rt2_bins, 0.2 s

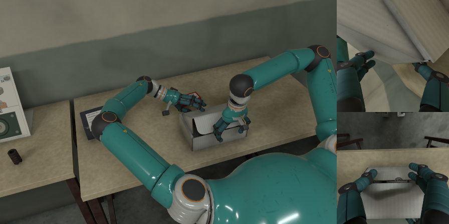R 355 -19 97, 13 0 -99, -3 100 0, 69, tips 0 -44 145, 12 43 146, -12 43 147. L 526 48 95, -35 -79 -50, 62 21 -76, 81, tips 0 50 145, 12 -48 146, -12 -48 147. Base. Camera -298 365 837, 74 -18 -65, -28 -96 -6

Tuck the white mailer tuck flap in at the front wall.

0 139 128 128 128 128 128 114 128 128 128 128 128 128 128 128 128 130 127 129 127 137 127 122 128 128 128 128 128 128 128 128 128 128 128 128
